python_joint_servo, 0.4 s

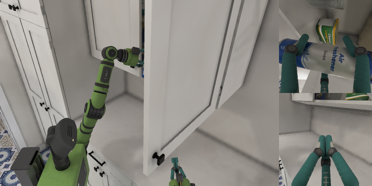R joints 96 40 -79 67 5 62 -120, 563 -64 355, -3 98 21, 75 -12 65, 2. L joints 153 -14 78 45 86 84 96, 485 350 632, 89 31 -34, 12 55 82, 78. Torso joints 640. Camera 393 -653 1089, 3 84 -55, 100 -3 0
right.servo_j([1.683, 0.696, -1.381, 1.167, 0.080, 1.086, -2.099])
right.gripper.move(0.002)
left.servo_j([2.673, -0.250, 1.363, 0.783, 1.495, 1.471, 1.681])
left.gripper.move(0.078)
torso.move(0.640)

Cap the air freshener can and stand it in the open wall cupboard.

right.servo_j([1.689, 0.684, -1.351, 1.128, 0.117, 1.068, -2.056])
right.gripper.move(0.000)
left.servo_j([2.616, -0.239, 1.377, 0.797, 1.528, 1.384, 1.671])
left.gripper.move(0.069)
